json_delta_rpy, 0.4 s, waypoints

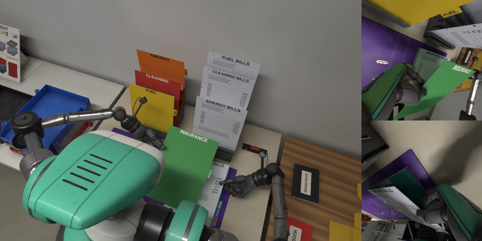R 406 -255 63, -35 94 -4, -8 -7 -99, 0, tips 15 42 124, 20 52 124, 8 53 124, -10 41 57, -20 37 55. L 405 6 193, -38 -92 -8, -39 8 92, 0, tips 15 -42 123, 21 -53 125, 7 -52 124, -9 -40 62, -20 -37 56. Base. Camera -153 -252 1137, 59 20 -78, 35 -94 2

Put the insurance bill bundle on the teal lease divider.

{"right": {"position": {"x": -0.1, "y": -0.1, "z": 0.3}, "rotation": {"roll": 0.1, "pitch": 0.1, "yaw": 0.0}, "thumb": {"thumb_x": 4.5, "thumb_y": 31.1, "thumb_z": -15.5}, "index": {"index_x": -0.4, "index_y": -13.9, "index_z": -6.5}, "middle": {"middle_x": -3.8, "middle_y": -14.2, "middle_z": -8.1}, "ring": {"ring_x": -0.2, "ring_y": 0.2, "ring_z": -0.5}, "little": {"little_x": 0.7, "little_y": 0.0, "little_z": 0.4}}, "left": {"position": {"x": -0.8, "y": -54.6, "z": 0.1}, "rotation": {"roll": -0.7, "pitch": -1.0, "yaw": 1.2}, "thumb": {"thumb_x": 4.0, "thumb_y": -28.5, "thumb_z": -15.1}, "index": {"index_x": -1.1, "index_y": 15.1, "index_z": -6.7}, "middle": {"middle_x": -2.3, "middle_y": 12.9, "middle_z": -7.6}, "ring": {"ring_x": -0.1, "ring_y": -0.2, "ring_z": -0.2}, "little": {"little_x": 0.6, "little_y": 0.1, "little_z": -0.1}}, "base": {"forward": 0.0, "left": -0.1, "turn_left": 0.0}}
